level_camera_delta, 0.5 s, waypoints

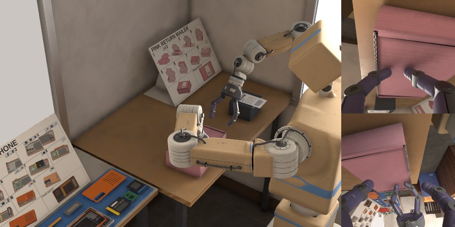R 201 1189 1679, -38 78 -49, 72 -8 -69, 75, tips 0 -47 146, 0 45 147. L 113 1247 1558, 15 87 48, -95 -1 32, 18, tips 0 17 145, 0 -18 147. Base. Camera 2135, 0 57 82, 100 0 0

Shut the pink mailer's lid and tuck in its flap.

R517504516507500506478t500511500i500488500 L500493500499500499508t500508504i500500500 B500500500
